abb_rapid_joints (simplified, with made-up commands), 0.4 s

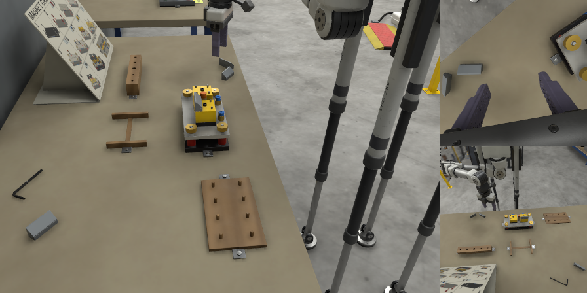R joints 83 100 -72 134 -70 95 76, 553 -76 147, 0 0 -100, 38 93 0, 68. Torso joints 620. Base. Camera 688 1062 608, -10 -81 -58, -99 11 2
MoveAbsJ [83.1,100.4,-72.1,134.4,-69.9,94.9,76.1], v10, fine, tool0;
g_MoveTo 67.6;
Set_torso [619.6];
Set_base [0.0,0.0,0.0];

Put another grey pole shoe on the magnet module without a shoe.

MoveAbsJ [98.2,94.9,-77.8,136.1,-77.9,94.9,70.7], v300, fine, tool0;
Set_torso [621.2];
Set_base [-0.2,-0.2,0.0];
